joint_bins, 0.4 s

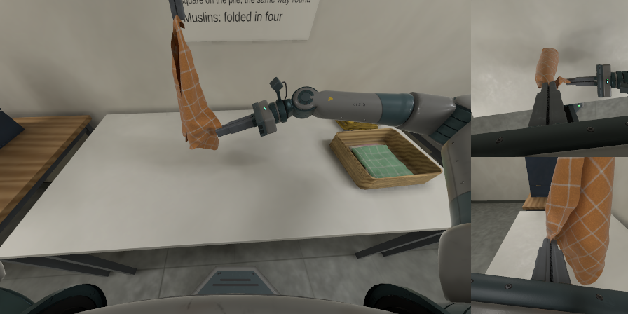R joints 90 42 -96 114 -39 26 -49, 533 47 242, -6 94 -34, 99 1 -15, 2. L joints 141 15 -121 64 139 -101 43, 616 128 517, 0 0 -100, 5 -100 0, 1. Torso joints 654. Base. Head 0 49. Camera 134 -1 576, 66 0 -75, 0 -100 0

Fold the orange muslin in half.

128 128 128 128 128 128 128 5 128 128 128 128 128 128 128 0 128 128 128 128 128 128
